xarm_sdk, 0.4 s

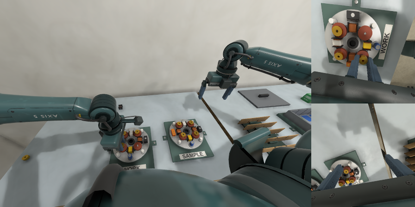R 380 -432 976, 1 1 -100, -36 -93 -1, 110. L 339 31 889, 0 0 -100, -93 36 0, 21. Base. Camera 107 -29 1296, 69 -26 -68, -35 -94 0
right.set_servo_cartesian([379.6, -431.5, 976.4, -179.3, -0.1, -21.2])
right.set_gripper_position(850)
left.set_servo_cartesian([339.2, 31.2, 889.2, 179.9, 0.1, -111.0])
left.set_gripper_position(160)
base.move(0.0, 0.0, 0.0)

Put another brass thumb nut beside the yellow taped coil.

right.set_servo_cartesian([379.3, -431.7, 976.4, -179.3, -0.1, -21.3])
left.set_servo_cartesian([340.6, 32.0, 889.2, 179.9, 0.1, -111.1])
left.set_gripper_position(130)
base.move(0.1, 0.1, 0.0)
